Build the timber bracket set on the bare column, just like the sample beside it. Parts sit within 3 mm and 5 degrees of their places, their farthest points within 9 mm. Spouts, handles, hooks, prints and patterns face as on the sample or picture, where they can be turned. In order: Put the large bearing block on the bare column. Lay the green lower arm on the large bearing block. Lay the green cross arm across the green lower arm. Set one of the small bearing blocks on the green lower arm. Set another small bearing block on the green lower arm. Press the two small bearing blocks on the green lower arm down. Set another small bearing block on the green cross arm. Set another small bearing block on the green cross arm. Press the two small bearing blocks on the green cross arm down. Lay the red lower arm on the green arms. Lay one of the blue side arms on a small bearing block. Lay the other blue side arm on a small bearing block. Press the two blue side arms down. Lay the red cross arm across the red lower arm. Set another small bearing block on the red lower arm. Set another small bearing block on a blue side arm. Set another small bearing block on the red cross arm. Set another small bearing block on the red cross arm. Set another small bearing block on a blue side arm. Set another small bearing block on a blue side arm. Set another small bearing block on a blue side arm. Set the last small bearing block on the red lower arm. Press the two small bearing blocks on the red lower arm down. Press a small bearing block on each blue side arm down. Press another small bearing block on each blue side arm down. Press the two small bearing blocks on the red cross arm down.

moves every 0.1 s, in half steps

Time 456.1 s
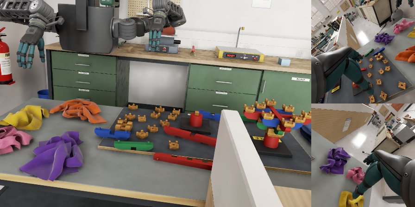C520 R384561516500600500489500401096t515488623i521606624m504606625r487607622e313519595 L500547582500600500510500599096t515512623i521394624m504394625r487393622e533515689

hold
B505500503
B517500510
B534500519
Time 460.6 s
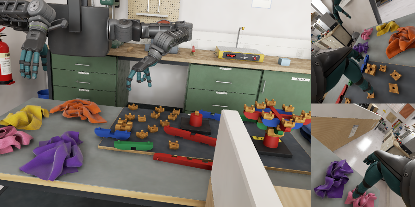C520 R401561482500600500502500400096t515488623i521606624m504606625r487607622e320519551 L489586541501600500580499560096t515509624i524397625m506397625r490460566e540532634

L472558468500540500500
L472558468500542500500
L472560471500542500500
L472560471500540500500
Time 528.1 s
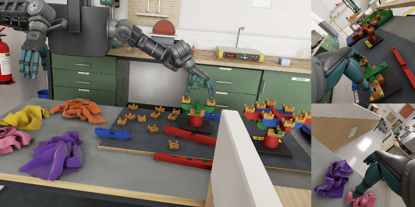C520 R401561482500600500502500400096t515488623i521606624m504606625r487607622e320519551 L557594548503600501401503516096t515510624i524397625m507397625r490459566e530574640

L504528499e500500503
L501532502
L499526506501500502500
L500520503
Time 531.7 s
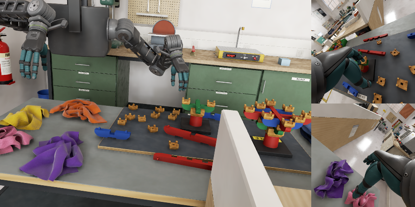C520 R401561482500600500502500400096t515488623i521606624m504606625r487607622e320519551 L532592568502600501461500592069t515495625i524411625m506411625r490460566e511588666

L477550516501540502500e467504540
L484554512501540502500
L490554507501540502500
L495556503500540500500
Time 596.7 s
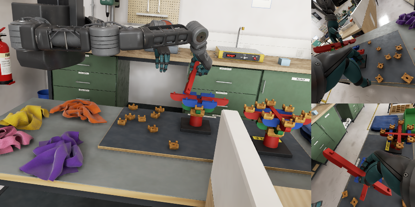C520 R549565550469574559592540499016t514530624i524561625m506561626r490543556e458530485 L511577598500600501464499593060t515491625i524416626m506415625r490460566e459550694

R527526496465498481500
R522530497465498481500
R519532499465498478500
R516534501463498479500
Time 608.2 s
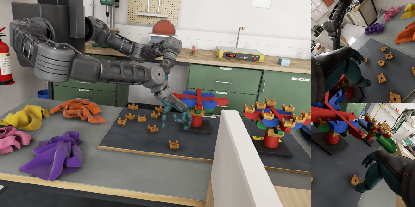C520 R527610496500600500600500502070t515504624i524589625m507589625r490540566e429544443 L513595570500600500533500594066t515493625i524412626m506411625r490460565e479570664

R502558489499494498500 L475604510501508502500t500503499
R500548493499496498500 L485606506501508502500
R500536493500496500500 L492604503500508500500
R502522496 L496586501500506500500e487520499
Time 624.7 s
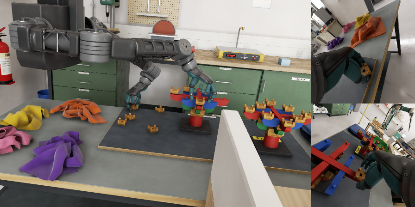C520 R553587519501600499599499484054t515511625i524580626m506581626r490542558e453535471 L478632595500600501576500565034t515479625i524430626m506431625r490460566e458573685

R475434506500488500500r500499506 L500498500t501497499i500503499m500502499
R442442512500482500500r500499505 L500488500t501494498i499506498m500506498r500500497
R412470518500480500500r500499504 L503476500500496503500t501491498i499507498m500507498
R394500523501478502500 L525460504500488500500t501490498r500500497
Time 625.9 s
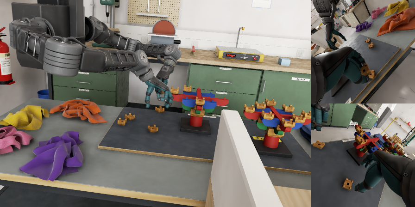C520 R508604529501600500596499527070t515504625i524589626m506589626r490540566e434541447 L517607598500600500537500593032t515479624i524432625m506433625r490459557e466566683

R477608506501480502500 L601446480499464498500r500499499
R488590504500484500500 L600444471500464497500
R494568502500488500500 L597446464499466498500
R499542498500492500500 L594448453499478498500
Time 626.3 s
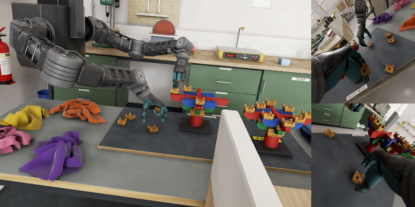C520 R506621530501600500593500537070t515504625i524589626m506589626r490540566e433549447 L537596593501600500514500599032t515479624i524432625m506433625r490458556e475566673

R500522497 L592448447
L592452443
R500502500 L590458444502500499500
L574478452
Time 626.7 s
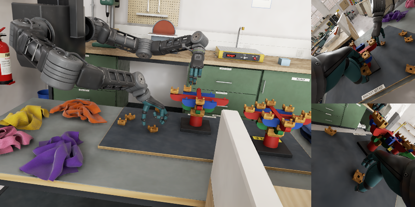C520 R506623529501600500593500538070t515504625i524589626m506589626r490540566e433551447 L555587582501600500512500599032t515479624i524432625m506433625r490458556e488561654

L557494462
L532510480
L514510492
L503508500
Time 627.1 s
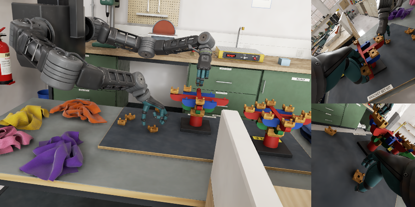C520 R506623529501600500593500538070t515504625i524589626m506589626r490540566e433551447 L561588578501600500512500599032t515479624i524432625m506433625r490458556e492558643

hold
hold
hold
L499508498500506497500
L497516500499510496500
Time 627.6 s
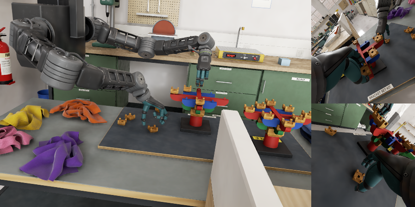C520 R506623530501600500593500538070t515504625i524589626m506589626r490540566e433551447 L561589578502600500515499599032t515479624i524432625m506433625r490458556e491558644

L496518498
L497514500500504500500
L500510500
L501510502
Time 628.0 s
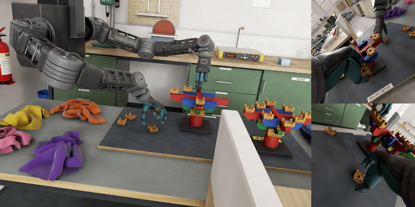C520 R506623529501600500593500538070t515504625i524589626m506589626r490540566e433551447 L561592578503600500517499598032t515479624i524432625m506433625r490458556e491560643

hold
L498504501
R500500500
hold
hold
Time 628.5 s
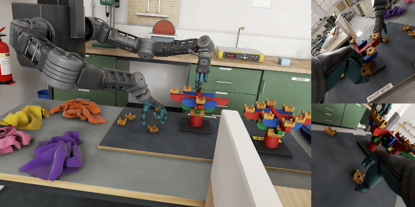C520 R506623529501600500593500538070t515504625i524589626m506589626r490540566e433551447 L560593578503600500517499598032t515479624i524432625m506433625r490458556e491560643

R500518500t500511500i500489500m500488500 Lt501494499i500502500m500503499
R500536500 L500500500t500499500i500501500m500501500
R499540498t500510500i500489500m500488500 Lt500502500i500498500m500498500
R499528498t500510500i500488500m500487500 L500498500t500504500i500496500m500496500
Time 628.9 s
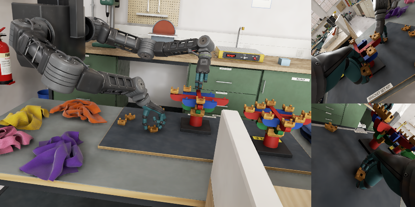C520 R506629529501600500593500538047t515515625i524577626m506576626r490540566e433553448 L560593578503600500517499598035t515481625i524430625m507431626r490458556e491560643

R499514498t500509500i500488500m500489500 L500490500t500510500i500488500m500486500r500501502e502488506
R500508500t500510500i500494500m500494500 L498476501t500517500i500480500m500477499r500501505e503484508
Rt500501499i499498499m500498499 L489450505500492500500t500512500i500484500m500483500r500501505
R500500500t501504499i499497499m500497498r500500499 L475434510500484500500r500501506
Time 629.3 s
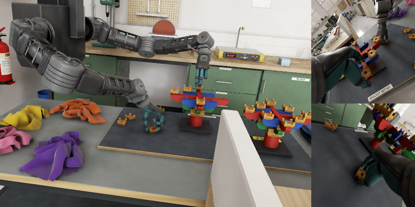C520 R506630529501600500593499538034t515521625i524570626m506569626r490540566e433554449 L560588578503600500516499599067t515495625i524413626m507411625r490459560e491558645

R500490500t501508498i499494499m500494498r500500497 L446442521498476501500m500499500r500501505
R500476500t501511498 L416470530498472501500r500501504
R501452502500506500500t501512498i500494499m500494499r500500497 L396500537500472503500
R501428502498514501500i499494499m500493499r500500497 L392520535500472503500r500500501
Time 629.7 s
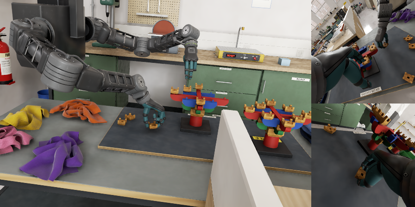C520 R506624529501600500594500535032t515521624i524568625m507567625r490540563e433552448 L542581584503600501495499600070t515496625i524411626m507411625r490460565e484561662

R508406501498520501500e512452499 L398538533498472504500
R514396502500522500500m499494498r500500497 L404552531500472503500e428502595
R520394503500524500500 L415566528500472503500
R528394505498524501500t500512498r500501497 L426580523500472503500
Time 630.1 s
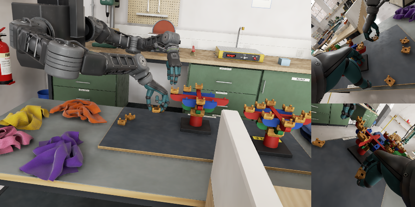C520 R508606530500600500598500522032t515521624i523568626m506567626r490540560e435543448 L526590589502600501478499598070t515496625i524411626m507411625r490460566e470562681

R543400509498524501500 L441594517498472504500
R559410510498524501500 L456600514500472503500
R577428512500524500500r500501498 L470606509498472501500
R592446516499522498500 L480606507500474500500
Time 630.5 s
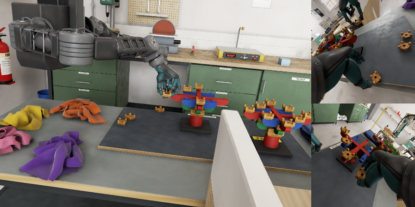C520 R521586532500600499600500503032t515521624i523568626m506567626r490542557e442535455 L515612592500600501457500590070t515496625i524411626m507411625r490460566e459562690

R600468517499522498500 L488590504500478500500
R600482517499522498500 L496566501500484500500
R581502514499520498500 L500538500500490500500
R554516511499514498500 L500522500
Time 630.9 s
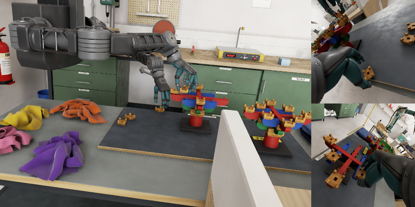C520 R538583535500600499600500491032t515521624i523568626m506567626r490542556e452533469 L514624593500600501448499586070t515496625i524411626m507411625r490460566e457566690

R527522503 L500508500
R510516500
hold
hold
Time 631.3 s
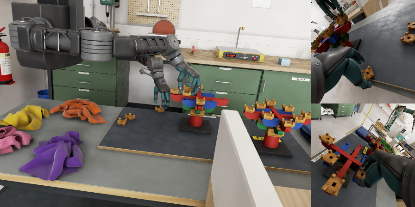C520 R541586536500600498599500488032t515521624i523568626m506567626r490542556e454535472 L514625593500600501448499585070t515496625i524411626m507411625r490460566e456567690

hold
R502508499502496499500
R502516496504492499500
R500518497504492499500
R500514500
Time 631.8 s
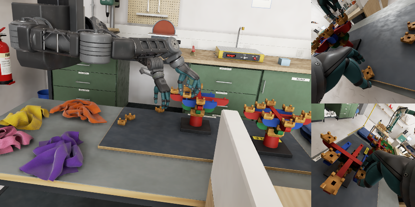C520 R541588535500600500600500491032t515521624i523568626m506567626r490542556e453536471 L514625593500600501448499585070t515496625i524411626m507411625r490460566e456567690

R500512503
R498510501
R499506498498500501500
R499504498
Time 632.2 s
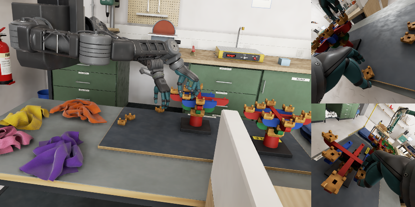C520 R541590536501600500600499492031t515521624i523568626m506567625r490542556e453537471 L514625593500600501448499585070t515496625i524411626m507411625r490460566e456567690

hold
R500502500
hold
Rt500506499i500497499m500497499
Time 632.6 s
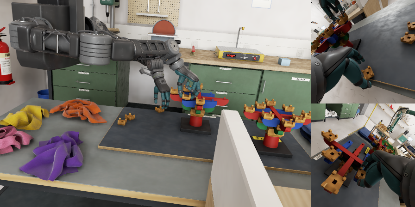C520 R541590536500600500600500492031t515521624i523568626m506567625r490542556e453537471 L514625593500600501448499585070t515496625i524411626m507411625r490460566e456567690

R500500500t499500500i500499500m500499500
Rt500498500i500502500m500502500
Rt500496500i500505500m500504500
R498494501t500491500i500513500m500514500r500499502
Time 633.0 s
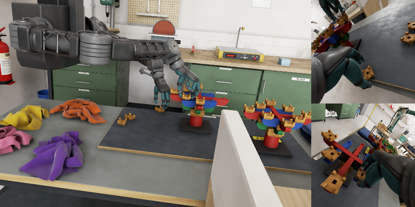C520 R541590535500600500600500492036t514518624i523570626m506569626r490542556e453537471 L514625593500600501448499585070t515496625i524411626m507411625r490460566e456567690

R498482501t501483500i500521500m500522500r500499505
R493460505500496500500t501488500i500516500m500518500r500498507
R481436508500486500500m500509499
R454432518500476500500t500499500r500500505
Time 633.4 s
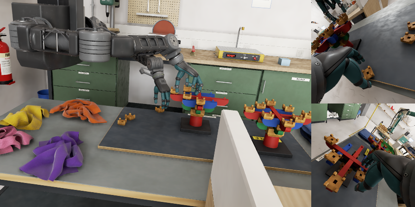C520 R540585536500600500600500494069t515504625i523588626m506589626r490540562e452534470 L514625593500600501448499585070t515496625i524411626m507411625r490460566e456567690

R422452528500470500500r500500503
R397480538500468500500
R391502543500468500500r500500501
R391514543501468502500
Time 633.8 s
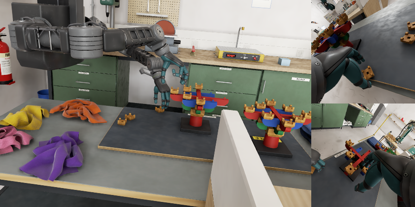C520 R524577542501600500599499514070t515504625i523589626m506589625r490540565e447531461 L514625593500600501448499585070t515496625i524411626m507411625r490460566e456567690

R391524543501468502500
R392530542501468502500
R394538541498468501500
R400548539500468503500
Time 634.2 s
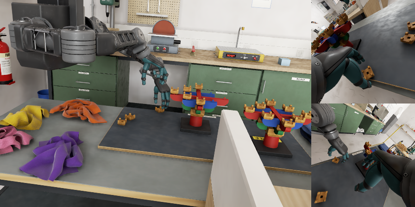C520 R500583551501600500592499539070t515504625i523589626m506589625r490540566e443533456 L514625593500600501448499585070t515496625i524411626m507411625r490460566e456567690

R408562536501468502500
R419578531501468502500
R432592526500468500500
R448602520498468501500
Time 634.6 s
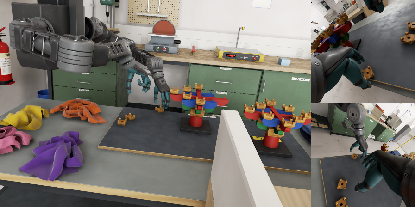C520 R484595557501600500583500556070t515504625i523589626m506589625r490540566e441541454 L514625593500600501448499585070t515496625i524411626m507411625r490460566e456567690

R462612515500468500500
R477604509500470500500
R488588504500476500500
R496560501500484500500
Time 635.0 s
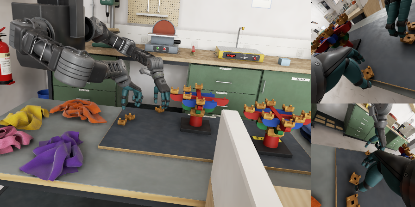C520 R477618559501600499568500573070t515504625i523589626m506589625r490540566e440551455 L514625593500600501448499585070t515496625i524411626m507411625r490460566e456567690

R500536500
R500516500
hold
hold
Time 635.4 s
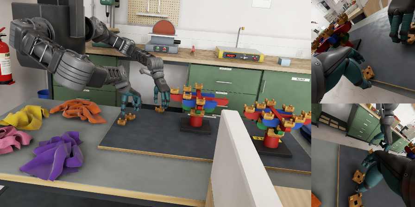C520 R477623559501600499566500576070t515504625i523589626m506589625r490540566e440553455 L514625593500600501448499585070t515496625i524411626m507411625r490460566e456567690

hold
R500518500t500511500i500489500m500488501
R500536500
R499540498501500502500t500510500i500490500m500488500
R499526498t500509500i500488500m500487500
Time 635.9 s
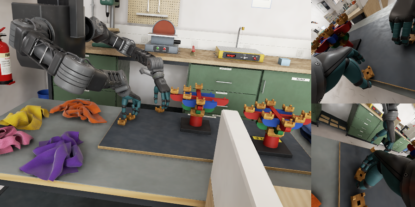C520 R477628559501600499566500575051t515513625i523580626m506579626r490540566e439556456 L514625593500600501448499585070t515496625i524411626m507411625r490460566e456567690

R502514499t500509500i500488500m500489500
R500506500t500510500i500494500m500494500
R500502500t500500499i500498499m500498499
R500500500t501504499i500497499m500497499r500500499
